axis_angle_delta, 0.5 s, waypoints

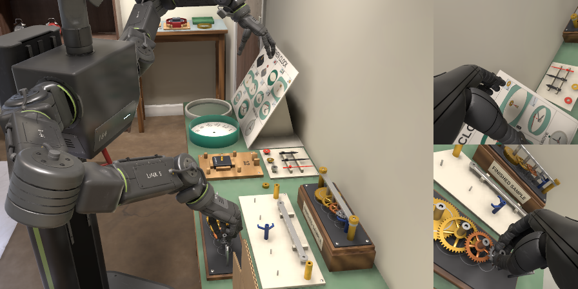R 456 -129 62, 0 0 -100, 91 42 0, 4, tips 13 30 104, 20 45 105, 6 48 105, -8 35 51, -18 34 46. L 380 424 313, 0 0 -100, -100 0 0, 81, tips 13 10 103, 18 -89 104, 3 -90 105, -11 -90 102, -24 -88 86. Base. Camera 674 -824 694, -28 83 -48, 95 32 0

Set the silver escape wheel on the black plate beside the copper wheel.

right position: 0.0 0.0 -0.5; rotation: 0.00 -0.51 0.86 0.7; gripper: 0.1; thumb: 0.0 0.4 -0.1; index: -0.1 -0.2 0.0; middle: 0.0 -0.2 -0.1; ring: 0.0 -0.1 0.1; little: 0.0 0.0 0.1
left position: 0.0 0.1 0.0
base: 0.0 0.0 0.0
